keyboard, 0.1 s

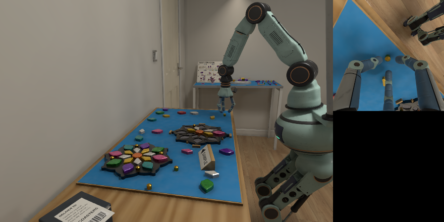R 362 380 1367, 1 100 0, 3 0 -100, 36, tips 0 -25 147, 23 13 147, -23 14 147. Base. Camera 433, -1 26 96, 100 3 0

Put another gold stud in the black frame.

> f4 x12 middle -1 0 0
